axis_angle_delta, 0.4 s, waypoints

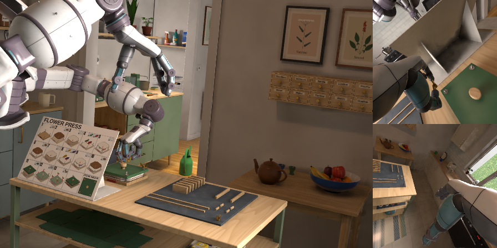R 392 -514 533, 1 -1 -100, 100 0 1, 119, tips 21 -14 152, 30 130 154, 6 130 155. L 554 239 113, 1 -1 -100, 87 49 0, 17, tips 24 -32 133, 26 -83 135, 9 -55 79. Base. Camera 68 -1783 687, 34 92 -18, 94 -33 8

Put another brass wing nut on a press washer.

right position: 0.0 0.0 0.0; thumb: 0.0 0.0 0.0; index: 0.0 0.0 0.0; middle: 0.0 0.0 0.0
left position: -0.3 0.7 -3.6; rotation: 0.06 0.06 -1.00 8.0; gripper: 0.1; thumb: 0.0 -0.5 -0.2; index: 0.1 0.8 -0.2; middle: 0.0 0.0 0.0
base: 0.0 0.0 0.0
